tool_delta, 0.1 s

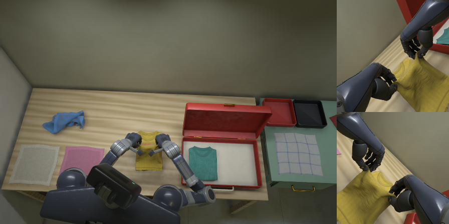R -15 1527 571, -10 100 0, -31 -3 95, 2, tips 17 43 122, 22 60 125, 4 59 125, -13 55 121, -28 56 109. L -143 1529 575, 10 100 -2, -37 2 -93, 1, tips 16 -44 122, 22 -60 125, 4 -59 124, -12 -55 122, -28 -56 110. Base. Camera 2450, 2 89 46, 100 -3 0

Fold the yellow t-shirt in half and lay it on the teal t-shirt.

R503501476500500500498t502524488i498482493m500492497r500499500l500500500 L503499476500500500499t502477488i498518493m501506497r500500500l500500500 B500500500
